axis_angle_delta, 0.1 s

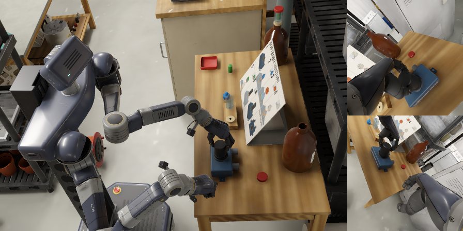R 506 -223 179, 0 0 -100, 76 65 0, 49, tips 15 15 124, 24 79 126, 6 79 125, -10 40 66, -22 39 60. L 555 46 122, 0 0 -100, -98 18 0, 41, tips 15 -19 124, 25 -74 126, 6 -74 125, -10 -42 57, -21 -40 52. Base. Camera 666 -978 1462, -18 65 -74, 98 13 -13

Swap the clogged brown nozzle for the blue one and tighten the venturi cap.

right position: 0.0 0.1 0.1; gripper: 4.9; thumb: 0.0 0.0 0.0; index: 0.0 0.0 0.0; middle: 0.0 0.0 0.0; ring: 0.0 0.0 0.0; little: 0.0 0.1 0.0
left position: -0.1 0.0 0.0; rotation: 0.00 0.01 1.00 18.3; gripper: 2.6; thumb: 0.4 -3.6 -1.2; index: -0.3 2.1 -0.5; middle: -0.1 2.0 -0.7; ring: 0.0 0.0 0.0; little: 0.0 0.0 0.0
base: 0.0 0.0 0.0
